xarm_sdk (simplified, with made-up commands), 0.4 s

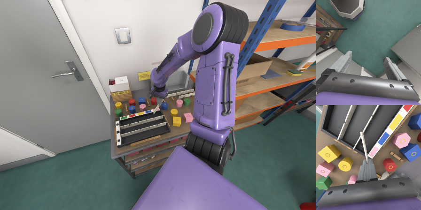R 408 -452 875, 1 -2 -100, 98 21 0, 2. L 429 402 1100, 0 0 -100, 0 100 0, 94. Base. Head -50 47. Camera 101 -62 1379, 44 -53 -73, -77 -64 0
right.set_servo_cartesian([408.5, -452.1, 874.7, 179.9, 1.4, 102.2])
right.set_gripper_position(18)
left.set_servo_cartesian([429.4, 402.0, 1099.6, 180.0, 0.0, 180.0])
left.set_gripper_position(850)
base.move(0.0, 0.0, 0.0)
head.move(-50.5, 46.5)

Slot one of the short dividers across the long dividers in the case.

right.set_servo_cartesian([400.6, -386.2, 874.8, 179.8, 2.0, 122.6])
right.set_gripper_position(0)
left.set_servo_cartesian([429.2, 402.1, 1099.7, 180.0, 0.0, 180.0])
